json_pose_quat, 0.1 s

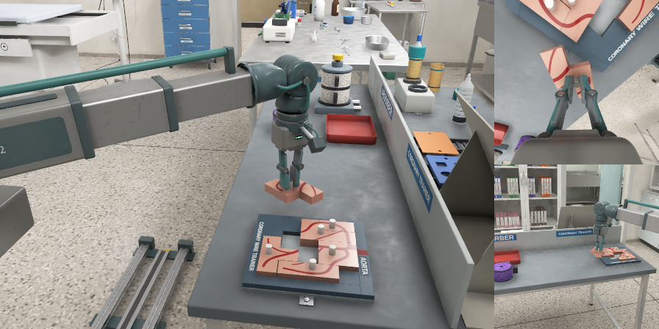R 634 398 94, 0 1 -100, -81 -59 0, 12. Base. Camera 666 -429 537, -13 89 -44, 99 15 -1
{"arm": {"position": [0.634, 0.398, 0.094], "rotation": [0.002, -0.891, 0.453, 0.001], "gripper": 0.012}, "base": [0.000, 0.000, 0.000]}

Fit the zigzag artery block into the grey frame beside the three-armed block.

{"arm": {"position": [0.646, 0.328, 0.094], "rotation": [-0.001, -0.764, 0.645, -0.002], "gripper": 0.000}}
